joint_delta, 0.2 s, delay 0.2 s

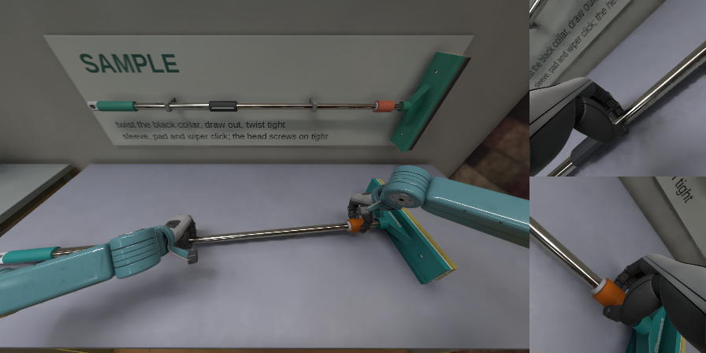R joints 76 61 -81 113 56 -72 49, 483 -291 59, -24 -9 -97, 97 6 -24, 32, tips 14 24 124, 21 71 125, 4 72 125. L joints 47 58 -66 134 16 -81 78, 438 222 40, 9 -1 -100, -99 -10 -9, 14, tips 12 -34 123, 19 -62 125, 4 -63 125. Torso joints 270. Base. Head 0 41. Camera 167 0 533, 75 0 -66, 0 -100 0

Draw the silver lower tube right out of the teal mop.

R499482500507494491517485t506539484i499473490m501487496 L503473496497494485500486t510464481i500525489m500512495 B500500500
